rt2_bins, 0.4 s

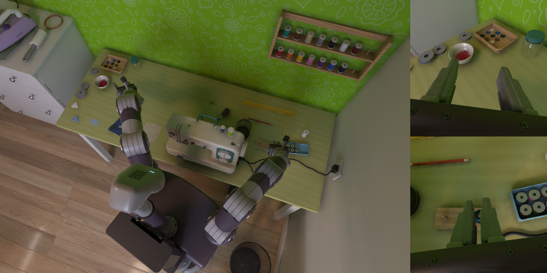R 610 -191 82, 64 30 -71, 42 -91 0, 12. L 391 680 175, 29 86 -41, 87 -42 -27, 56. Base. Camera -65 -207 1464, 33 23 -92, 57 -82 -1

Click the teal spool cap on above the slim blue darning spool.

0 127 140 202 127 128 110 234 128 128 128 128 128 128 102 128 128 128
